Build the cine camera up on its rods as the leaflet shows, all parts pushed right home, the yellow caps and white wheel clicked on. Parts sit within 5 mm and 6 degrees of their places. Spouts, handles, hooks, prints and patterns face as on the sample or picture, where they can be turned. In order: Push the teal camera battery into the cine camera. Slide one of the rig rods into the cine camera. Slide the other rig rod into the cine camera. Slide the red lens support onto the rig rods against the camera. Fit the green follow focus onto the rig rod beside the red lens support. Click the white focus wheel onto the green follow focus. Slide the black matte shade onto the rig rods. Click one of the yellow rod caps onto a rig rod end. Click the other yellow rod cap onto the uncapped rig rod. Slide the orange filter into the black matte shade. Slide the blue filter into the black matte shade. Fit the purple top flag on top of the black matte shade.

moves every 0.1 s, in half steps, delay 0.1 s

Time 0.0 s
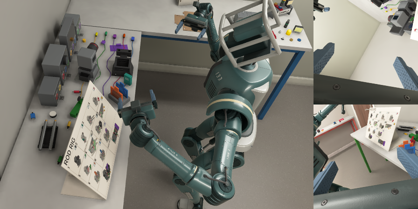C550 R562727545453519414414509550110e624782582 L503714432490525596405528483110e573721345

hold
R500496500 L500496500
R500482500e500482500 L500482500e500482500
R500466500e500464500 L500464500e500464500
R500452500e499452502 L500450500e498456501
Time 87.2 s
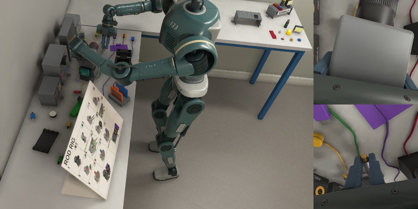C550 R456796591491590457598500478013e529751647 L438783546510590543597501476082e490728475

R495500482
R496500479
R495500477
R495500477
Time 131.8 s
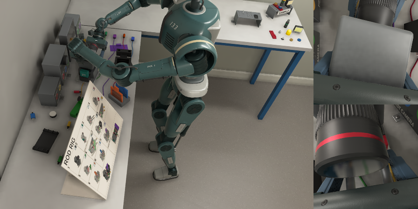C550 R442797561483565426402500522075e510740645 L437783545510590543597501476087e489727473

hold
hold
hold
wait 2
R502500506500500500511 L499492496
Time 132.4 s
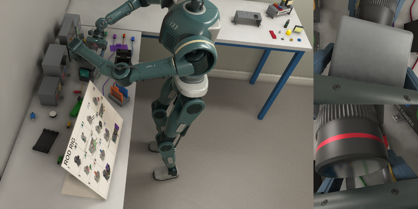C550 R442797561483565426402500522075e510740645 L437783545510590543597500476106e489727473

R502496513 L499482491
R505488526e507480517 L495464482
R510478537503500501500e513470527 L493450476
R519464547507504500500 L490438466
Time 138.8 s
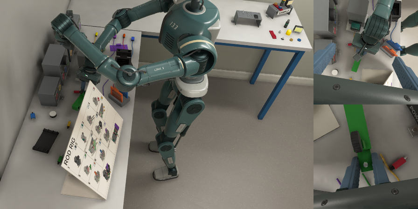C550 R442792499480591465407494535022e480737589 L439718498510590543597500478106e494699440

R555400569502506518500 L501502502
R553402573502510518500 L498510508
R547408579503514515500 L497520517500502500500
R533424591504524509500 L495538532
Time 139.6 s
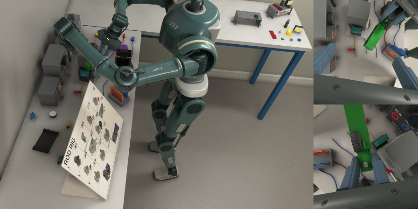C550 R457759538458588480426479564022e484725625 L438732509511590543597500477106e491707446

R487496643500568481500 L491586573
R487496643497570481500 L493586572500500500500
R486494639496568483500 L491586570
R489500632493566486500 L491578563
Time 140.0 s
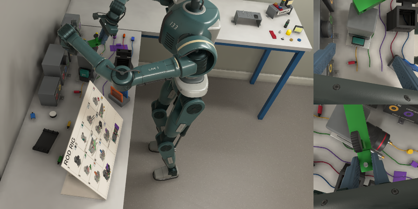C550 R455758564463593497457486589022e492723637 L436748522511590543597500476106e489713454

R492512618492562488500 L493566555
R495536590492552496500 L495548539
R499562556494542502500 L498530526
R503592522494530506500e530518516 L499514510
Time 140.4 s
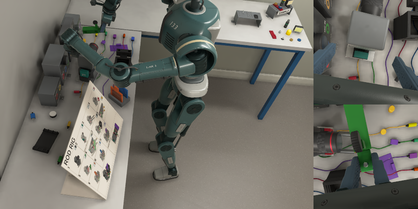C550 R453761588471596506498493600022e504720650 L435762534511590543597500476106e488718463

R507612500495522511500 L499504503
R509610489497518514500
R507596486497514514500
R505568489497510509500
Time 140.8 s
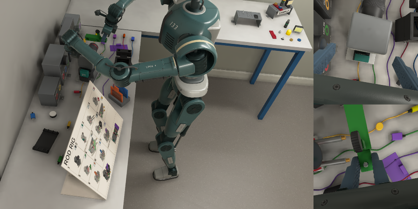C550 R455784590466593509519497598022e509729650 L435764535511590543597500476106e488719465

R504544492499506506500
R502520496
hold
R500498500
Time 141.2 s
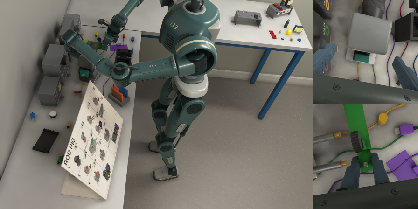C550 R456792588463592510522499597022e510732649 L435764535511590543597500476106e488719465

hold
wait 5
L502508503
L503516508
L505532518
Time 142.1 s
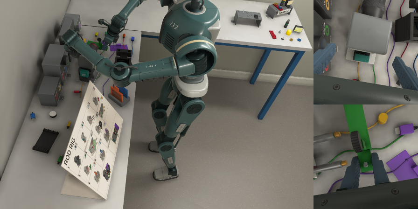C550 R456792588463592510522499597022e510732649 L435764535510590543597500476106e488719465

L505544523
L508552526497502499500
R499498498 L508552526
L508552526500500500500
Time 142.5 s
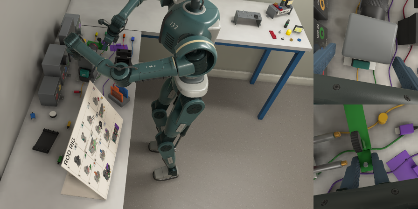C550 R456792588463592510522498597022e510732649 L436772540511590542597500476106e488723468

L505546523
L504532514
L502518511
hold
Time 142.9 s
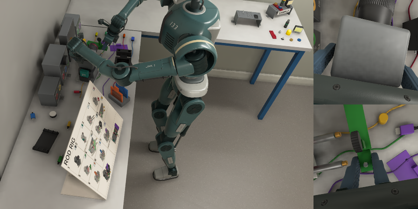C550 R456792588463592510522499597022e510732649 L437782544511590542597500475106e489727473

hold
hold
L499500498500500500464
hold
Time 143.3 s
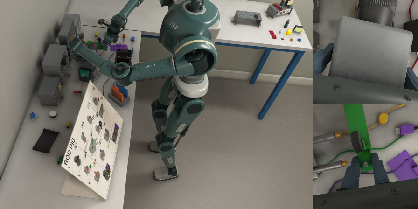C550 R456792588463592510522499597022e510732649 L437783545511590542597500475105e489727474

L500500500
hold
hold
hold
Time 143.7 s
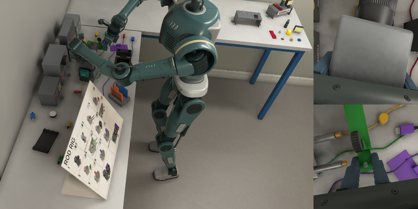C550 R456792588463592510522499597022e510732649 L437783544510590543597500476082e489727473

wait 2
R506504494
R514508486 L500502500
R525514472500498500500 L500504500
R528516462 L500506500
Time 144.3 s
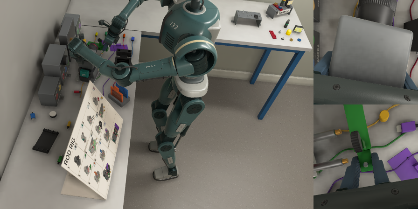C550 R457793587463592510522499597022e510733649 L437783544510590543597500476082e489727473

R520514461500498500500 L500508500
R508508466
R500504474 L500510500
R496502476 L500512500
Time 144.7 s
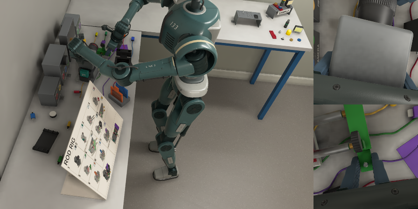C550 R461796578463592509521499598022e507738643 L437783544510590543597500476082e489727473

R495500482
R496500483497496499500
R496500491
hold
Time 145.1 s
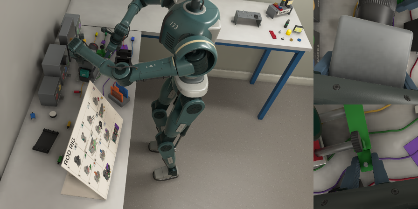C550 R461796576463592510522498598022e505739642 L437783544510590543597500476082e489727473

hold
R498500489
R496500483
R493500476
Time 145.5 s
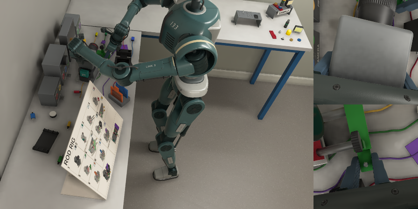C550 R460796575463592510522498598022e505739641 L437783544510590543597500476082e489727473

R492500469
R491500465
R491500465
R493498471
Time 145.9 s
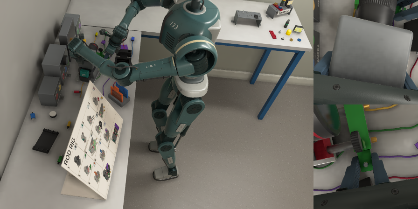C550 R459796569463592510522498598022e501742636 L437783544510590543597500476082e489727473

R493500478
R496500486
hold
hold
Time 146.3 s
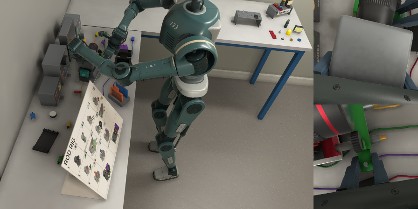C550 R459796567463592510521498598022e500743634 L437783544510590543597500476082e489727473

R495500489
R495500482
R493500471e483502478
R490500463
R490500463
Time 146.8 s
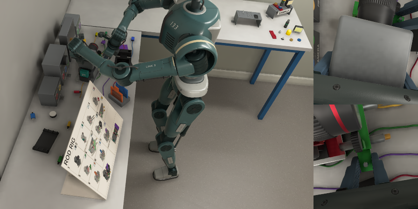C550 R458796564463592510521498598022e499743631 L437783544510590543597500476082e489727473

R492498469
R493500478
R493500483
R496500486
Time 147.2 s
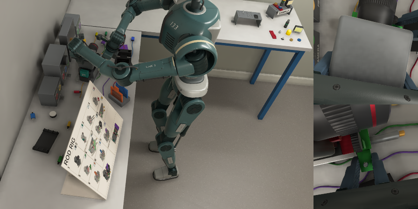C550 R457796559463592510522498598022e496744626 L437783544510590543597500476082e489727473

hold
hold
R498498494498498501500
R498498501500500500513
R499498503
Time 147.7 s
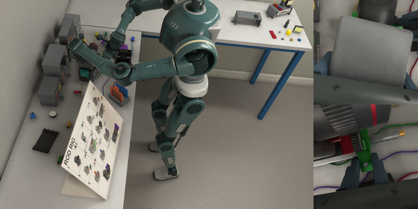C550 R457796559463592511522498597022e496745626 L437783544510590543597500476082e489728473

R499500503
hold
hold
hold
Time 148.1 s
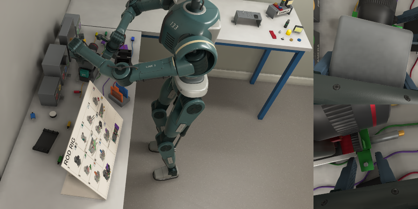C550 R457795559463592511522498597035e496744626 L437783544510590543597500476082e489727473

hold
hold
R498504501
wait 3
R498500501 L500506500
L500502500500502500524
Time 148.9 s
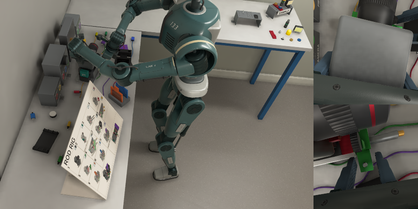C550 R457796560463592511522498597035e496745627 L437783544510590543597500476082e489727473

L500500500
hold
R500500500
hold
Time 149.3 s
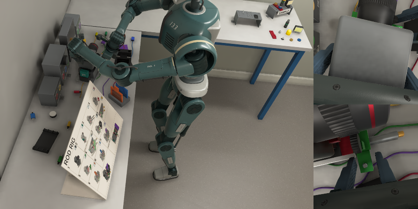C550 R457796560463592511522498597035e496745627 L437783545511590542597500475106e489727473

hold
R504492499 L499492496
R507480500 L499484491
R510458501498500501500 L496470483
R511436502498502501500 L496456479
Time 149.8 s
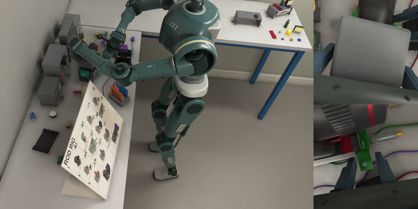C550 R457794560463592511522498597035e496744627 L437781544511590542597500475106e489727472

R508410509497504502500e484460515 L494442473
R503394515495504503500e477438523 L492438467501500502500
R487392516496506505500e472426519 L493436457504500507500
R471402507498510504500e466428503 L497438449509502511500
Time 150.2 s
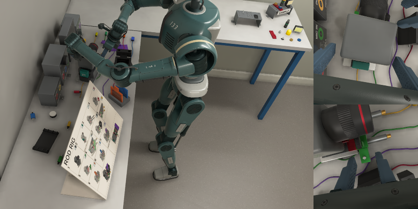C550 R459776561461592509524501597035e493736630 L436770538510590543597501475106e488722467

R446418490500518500500e453424476 L499434441515512509500
R426434472502522499500e444424448 L504432437521522506500
R416452460504524499500e444426429 L506424441523534495500
R419468458506522498500e453438425 L511418447519542485500
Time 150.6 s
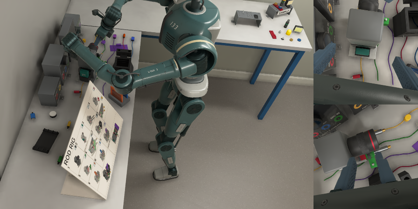C550 R448759560461591513535501594035e484721626 L436757527509586551594509468106e491719453

R437480467504516499500 L512414453512536482500
R460488479503510501500 L511420455503522486500
R483496489 L506428455491498494500
L505436456481476503500
